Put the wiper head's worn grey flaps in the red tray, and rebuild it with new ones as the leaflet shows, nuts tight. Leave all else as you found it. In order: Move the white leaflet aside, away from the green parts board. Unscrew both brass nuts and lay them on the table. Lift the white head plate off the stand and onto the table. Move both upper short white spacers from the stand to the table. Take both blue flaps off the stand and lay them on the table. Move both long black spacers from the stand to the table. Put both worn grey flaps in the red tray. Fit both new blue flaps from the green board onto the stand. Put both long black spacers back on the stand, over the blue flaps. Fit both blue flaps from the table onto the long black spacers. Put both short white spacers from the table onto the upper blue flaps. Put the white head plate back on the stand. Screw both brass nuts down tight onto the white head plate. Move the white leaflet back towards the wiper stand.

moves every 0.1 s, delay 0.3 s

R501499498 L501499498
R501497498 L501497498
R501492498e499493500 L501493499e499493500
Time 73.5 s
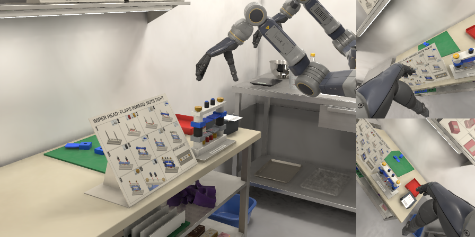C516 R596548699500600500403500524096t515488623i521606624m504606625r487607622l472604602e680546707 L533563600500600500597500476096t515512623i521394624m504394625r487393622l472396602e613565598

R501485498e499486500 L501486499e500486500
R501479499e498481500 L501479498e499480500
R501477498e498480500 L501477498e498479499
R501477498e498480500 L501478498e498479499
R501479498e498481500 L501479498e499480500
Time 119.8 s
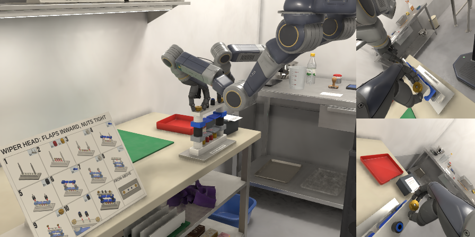C516 R545604692500600500524500597032t515523624i524570626m506570625r490540566l478539559e607557700 L520603654500600500421500438032t515477624i524430625m506430625r490460566l479461559e553578597

hold
Rt500504500i500495500m500495500 Lt500496500i500504500m500505500
hold
Rt499504500i500494500m500494500 L501499499500499500500t500496500i500504500m500505500
Rt499499500i500494500m500499500 L501499499t500501500i500504500m500505500
R501499499500499500500t500503499i499498499m500498499 L501500499500499500500i500504500m500505500
R501499499500498500500t501509498i499496499m500495498r500500498l501501498 L501500499500498500500i500504500m500502500
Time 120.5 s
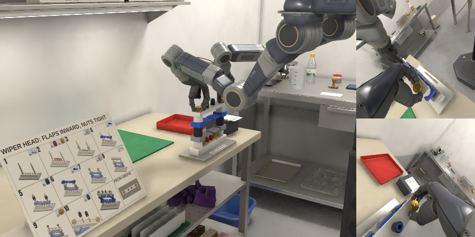C516 R545604692500600500524500597026t516526624i524567626m506567626r490540566l478539559e608557700 L520604655500600500421500438027t515475624i524432625m506434625r490460566l479461559e553578598

R501499498500495500500t501515496i499494498m500493497r500500497 L501499498500495500500t501493499i500501500m500501499
R501499498500489500500l501501497 L500499498500490500500t502487497i499502499m500502498r500500498l500500498
R501499499500474500500t501514497i499492498m499493498r500500497e518493515 L500500499500474500500t502483496i499504498m500506497r500500497
R500499499500459500500r500500497l501500498 L502500499500459500500i499506498l501500497
R501499499500452501500l500500498e538486524 L502499499501452500500i499507498r500500497
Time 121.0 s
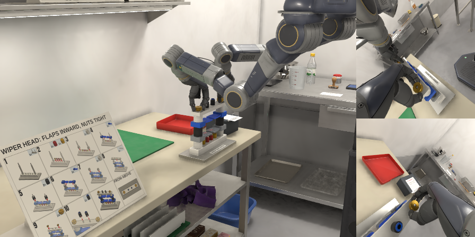C516 R545604692500600500520500598024t516527624i524565626m507565625r490541564l479539558e608557700 L520603655500600500424500435025t514476624i524436626m506437626r490460566l479461559e554579597

R501499499499450501500i499493498r500500497l500500498 L502499499500451500500m499507498r500500497l501499498
R501499499499451500500e545484520 L502499500500451500500l500500498
R501499499500451500500r500501497l500501498 L502499500500451500500t504486497r500500497l500500498
R501499498500452500500e537480512 L502499499500451500500
R501500498499453500500e528473510 L502499500500453500500r500499497l500499498
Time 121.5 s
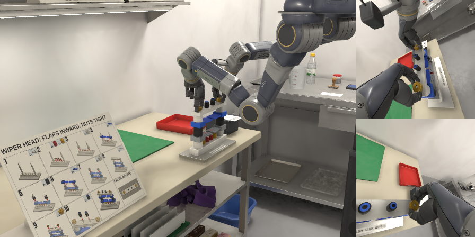C516 R545603692500600500449500586023t516527624i524565626m506564625r490540560l479540555e625552711 L520604654500600500487500401022t513473624i524436625m506437625r490460562l479460556e568589590

R501500498499459501500t500514496r500501498l500501498e516469508 L502499500500460501500
R501499499499466501500 L502499500500466501500
R501500499499469500500 L502500500500468500500r500499498l500499498
R500500499499469500500 L502500501500469500500
R500499499499469500500 L502499501500470500500
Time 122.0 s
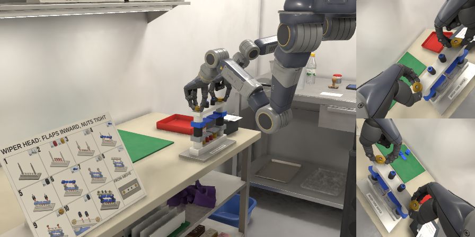C516 R545603692501600501401501515023t516528624i524565626m506565626r490541557l478541552e643538718 L520603654500600500568500427022t513473624i524436625m506437625r490459558l478460553e580594585

R500499499500469500500 L502499501500470500500r500498499e506491519
R500499499500465500500e490532493 L502500501499466500500
R500499499500459500500 L502500501499459499500
R500500499500454500500 L502500501500454499500
R500500498500451500500 L502500501500452500500
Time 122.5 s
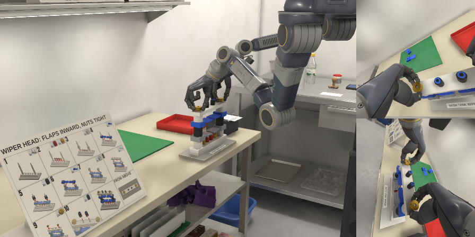C516 R545603692501600500409501458023t515528624i524565626m506565626r490542556l478541551e643537718 L520603654500600501598501478022t513473624i524436625m506437625r490458556l478459551e583592591

R500499498500460500500 L502499501499460500500
R500499498500479500500 L501499501499480500500
L501499501500495500500t505487497m500508497
hold
Rt499512497i499494498m501496498r499501500
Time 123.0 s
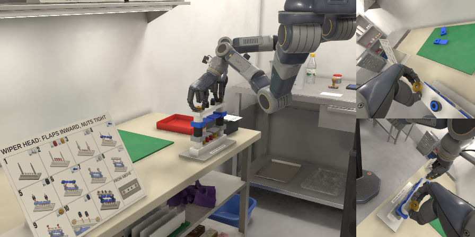C516 R545603692500600500468500405023t516527624i524565626m506564626r490542556l478541551e626546713 L520603654499600501583500555022t513473624i524435625m506436625r490457556l478459551e583581607

R501499499500502500500t499507499i499497499m500498499r500501500 L501499501500503499500t503493498i499504499m500505498
R501499499500507500500t500501500i500499500m500499500r501500500 L501499501500507499500t500499500i500501500m500501500
R501499499501518500500t500499500i500501500m499501500r500499500e516501504 L501500501500518499500t499501500i500499500m500498500
R501500499501534500500t501498500i500503500m500502500e531500507 L501500501500535500500t499502500i500498500m500497500
R501500499500544500500t501497500i500504500m500504500 L501500500500545500500t500504500i500496500m500496500
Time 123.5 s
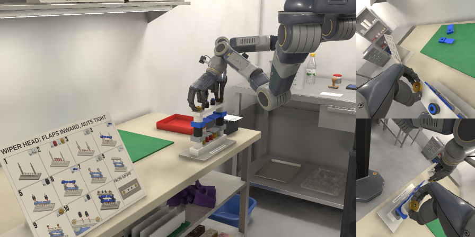C516 R545603692500600500472500404023t515526624i524565625m506565625r490543556l478541551e625546713 L520603654499600500581500559022t514473624i524435625m506436625r490457556l478459551e583580608

R501499499500544500500i500504500e533497505 L502499499500545500500i500497500
R500499499500541501500t500499500i500503500m500503500 L501499498500542501500t500502500
R500499498500538501500r500500503l500500503 L500500498500537501500
R500499498500535500500r500499503l500499503 L499500498500534500500
R500499498500533500500r500499507l501498506 L499499499500533500500
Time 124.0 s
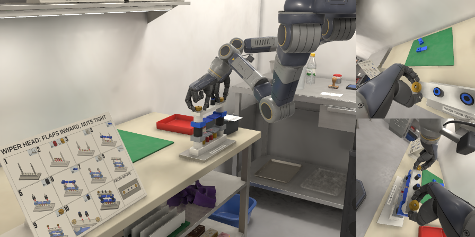C516 R545603692501600500421501438031t516523625i524569626m506568626r490542556l478541551e640546716 L521603655500600500600500500030t513477624i524431625m505431626r490457556l478459551e584589595

R500500498500534500500t499500500l500499504 L500500498500534500500t501500500m500498500r500501502l501502502
R501500499500535500500l500500503 L501500498500535500500i500499500r500502506l501502505
R500499499500538500500r500500502l500500502 L500500498500537500500m501499499r500502504l500501504
R499499499501543500500r500500502 L500499498501542500500t501500500r500503504l500501503
R499499499501548500500r500500502 L500499498500547500500r500502504l500500502e481492511
